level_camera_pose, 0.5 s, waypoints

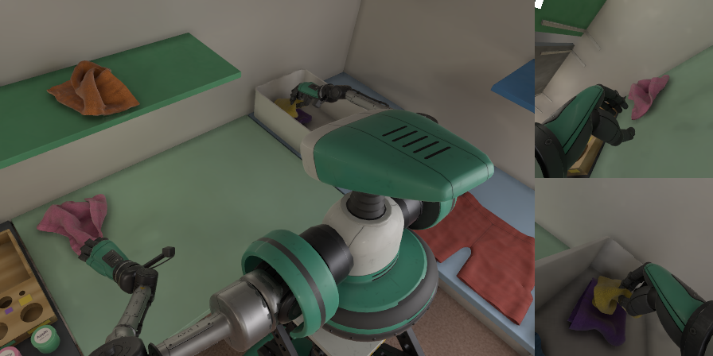R 196 925 1287, -28 93 25, -67 -38 64, 4, tips 13 42 122, 21 61 125, 4 61 125, -13 56 122, -28 57 109. L -352 947 578, -46 81 36, 66 58 -48, 39, tips 15 -19 124, 21 -74 126, 4 -74 126, -13 -74 122, -28 -77 109. Base. Camera 1015, 6 72 69, 100 -9 0
R549731572472593525433462564004t500500500i500500500m500500500r500500500l500500500 L412737394454581536566558452039t500500500i500500500m500500500r500500500l500500500 B500500500

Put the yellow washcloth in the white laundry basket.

R554740566479596518430473566000t504514494i499488496m500493497 L412737394454581536566558452040i500501500
